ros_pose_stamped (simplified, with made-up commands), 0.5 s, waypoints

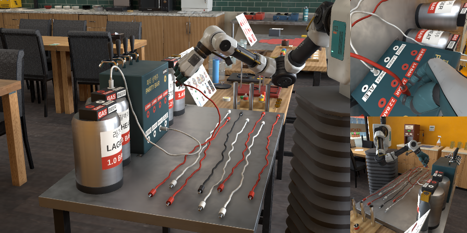R 499 -431 240, 41 -58 -70, 56 77 -31, 3, tips 14 35 124, 15 60 125, 7 46 62, -10 43 56, -22 42 51. Base. Camera 667 1258 630, -8 -95 -30, -100 9 0
pose: {position: {x: 0.4993, y: -0.4310, z: 0.2397}, orientation: {x: 0.233, y: 0.893, z: -0.249, w: 0.294}}
gripper: {position: 0.0027}
thumb: {thumb_x: 0.0144, thumb_y: 0.0352, thumb_z: 0.1242}
index: {index_x: 0.0155, index_y: 0.0603, index_z: 0.1254}
middle: {middle_x: 0.0066, middle_y: 0.0456, middle_z: 0.0622}
ring: {ring_x: -0.0103, ring_y: 0.0432, ring_z: 0.0559}
little: {little_x: -0.0222, little_y: 0.0418, little_z: 0.0505}
base: {forward: 0.0000, left: 0.0000, turn_left: 0.000}

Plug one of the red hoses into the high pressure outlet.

pose: {position: {x: 0.5384, y: -0.4022, z: 0.1699}, orientation: {x: 0.160, y: 0.924, z: -0.147, w: 0.316}}
gripper: {position: 0.0000}
thumb: {thumb_x: 0.0173, thumb_y: 0.0529, thumb_z: 0.1171}
index: {index_x: 0.0185, index_y: 0.0412, index_z: 0.1183}
middle: {middle_x: 0.0065, middle_y: 0.0451, middle_z: 0.0626}
ring: {ring_x: -0.0104, ring_y: 0.0434, ring_z: 0.0557}
little: {little_x: -0.0219, little_y: 0.0418, little_z: 0.0504}
